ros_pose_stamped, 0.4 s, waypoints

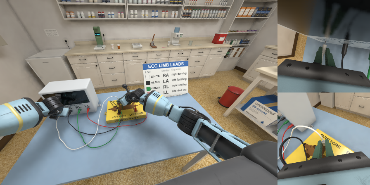R 692 5 78, 55 58 -60, 73 -69 1, 12. L 666 410 58, 44 40 -81, -6 -88 -47, 11. Base. Camera 159 -20 572, 75 -18 -63, -24 -97 0
right_pose: {position: {x: 0.6923, y: 0.0053, z: 0.0778}, orientation: {x: -0.820, y: -0.356, z: -0.412, w: 0.173}}
right_gripper: {position: 0.0116}
left_pose: {position: {x: 0.6656, y: 0.4100, z: 0.0584}, orientation: {x: -0.947, y: 0.083, z: -0.210, w: 0.230}}
left_gripper: {position: 0.0113}
base: {forward: 0.0000, left: 0.0000, turn_left: 0.000}

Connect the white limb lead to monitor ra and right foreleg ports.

right_pose: {position: {x: 0.6934, y: 0.0052, z: 0.0652}, orientation: {x: -0.823, y: -0.357, z: -0.407, w: 0.172}}
right_gripper: {position: 0.0003}
left_pose: {position: {x: 0.6759, y: 0.4093, z: 0.0574}, orientation: {x: -0.946, y: 0.083, z: -0.212, w: 0.230}}
left_gripper: {position: 0.0003}
base: {forward: -0.0003, left: -0.0003, turn_left: 0.000}
